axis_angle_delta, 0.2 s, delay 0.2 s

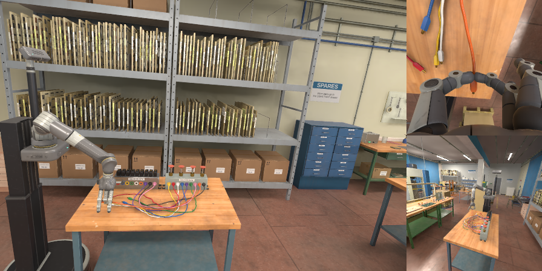R 530 -283 103, -5 -1 -100, 3 -100 1, 0, tips 0 -12 159, 30 94 176, 0 9 161, -30 94 176. Base. Camera 862 -1673 925, 18 95 -24, 98 -17 8

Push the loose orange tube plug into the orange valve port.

position: 2.9 0.3 3.2; rotation: 0.16 -0.03 -0.99 17.3; gripper: 0.0; thumb: 0.0 1.5 -1.1; index: 0.0 0.0 0.0; middle: 0.0 -2.5 -1.8; ring: 0.0 0.0 0.1
base: 0.0 0.0 0.0
